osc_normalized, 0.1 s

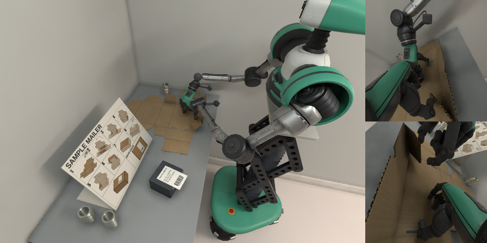R 487 -196 5, 8 -2 -100, 36 93 1, 35, tips 15 13 111, 15 82 112, 6 44 74, -10 40 66, -22 39 60. L 425 -93 74, 4 -12 -99, -32 94 -13, 35, tips 15 -13 111, 15 -82 113, 6 -43 74, -10 -40 66, -22 -39 60. Base. Camera 317 809 878, 14 -71 -69, -98 -21 2

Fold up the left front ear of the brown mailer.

[0.000, 0.000, 0.000, 0.000, 0.000, 0.000, 0.22, 0.000, 0.000, 0.000, 0.000, 0.000, 0.000, 0.000, 0.000, 0.000, 0.000, 0.000, 0.000, 0.000, 0.000, 0.000, -0.032, -0.022, -0.010, -0.001, 0.001, -0.019, 0.27, 0.000, 0.000, 0.000, 0.000, 0.000, 0.000, 0.000, 0.000, 0.000, 0.000, 0.000, 0.000, 0.000, 0.000, 0.000, 0.000, 0.000, 0.000]
